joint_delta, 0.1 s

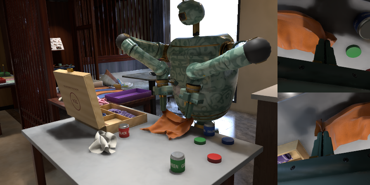R joints 118 13 -122 132 -123 63 105, 327 -28 89, 11 13 -98, 1 99 14, 2. L joints 109 45 -119 142 -133 76 80, 331 142 89, 11 -14 -98, 0 99 -14, 2. Torso joints 287. Base. Camera 1170 835 437, -61 -77 -21, -78 63 -5

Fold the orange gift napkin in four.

R486507503494539485469502 L503496488494541479490502 T502
